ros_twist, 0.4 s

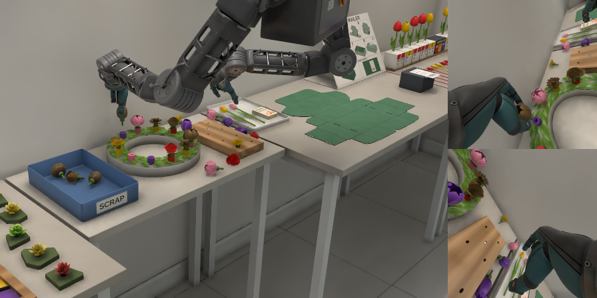R 314 -214 146, -15 -48 -87, 95 -30 0, 47, tips 15 4 125, 15 89 125, 6 44 75, -10 41 66. L 560 61 131, 0 0 -100, -50 87 0, 16, tips 15 -26 124, 15 -69 125, 7 -45 63, -10 -43 55. Base. Camera -508 1560 866, 38 -82 -43, -90 -44 4

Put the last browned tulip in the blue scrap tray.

right_twist: {linear: {x: 0.000, y: 0.000, z: 0.000}, angular: {x: 0.00, y: 0.00, z: 0.00}}
right_gripper: {position: 0.047}
right_thumb: {thumb_x: 0.000, thumb_y: 0.000, thumb_z: 0.000}
right_index: {index_x: 0.000, index_y: 0.000, index_z: 0.000}
right_middle: {middle_x: 0.000, middle_y: 0.000, middle_z: 0.000}
right_ring: {ring_x: 0.000, ring_y: 0.000, ring_z: 0.000}
left_twist: {linear: {x: -0.089, y: 0.176, z: 0.029}, angular: {x: 0.00, y: 0.01, z: 0.19}}
left_gripper: {position: 0.001}
left_thumb: {thumb_x: -0.002, thumb_y: 0.012, thumb_z: 0.004}
left_index: {index_x: -0.002, index_y: -0.010, index_z: 0.004}
left_middle: {middle_x: 0.000, middle_y: 0.000, middle_z: 0.000}
left_ring: {ring_x: 0.000, ring_y: 0.000, ring_z: 0.000}
cmd_vel: {linear: {x: 0.000, y: 0.000}, angular: {z: 0.000}}
